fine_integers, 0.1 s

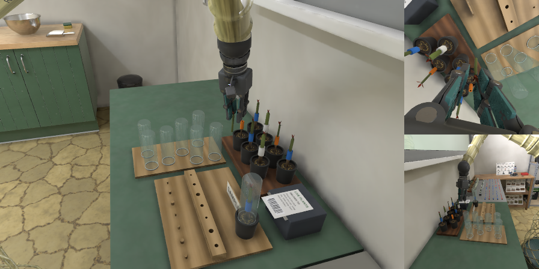R 789 -384 231, 21 2 -98, -11 99 0, 20. Base. Camera 133 -760 644, 66 51 -55, 62 -79 1
78940,-38442,23085,-1614,29254,121,1974,0,0,0

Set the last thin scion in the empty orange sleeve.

83718,-36970,24434,-1607,29174,137,1883,-8,0,-1
